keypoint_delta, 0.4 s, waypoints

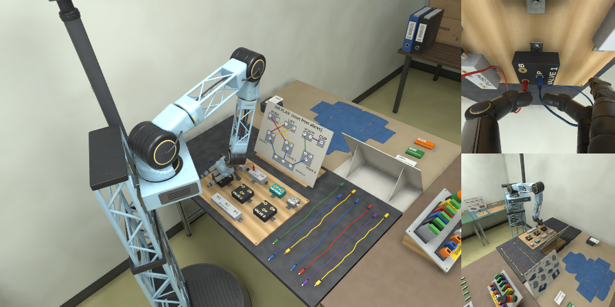R -198 1298 1346, -37 79 49, -79 1 -62, 16, tips 0 -21 157, 30 102 173, 0 18 159, -30 109 169. Camera 1393, -7 66 75, 99 11 0

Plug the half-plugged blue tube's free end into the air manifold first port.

R498439509553533462546538457t500501500i500522485m500502501r500515489
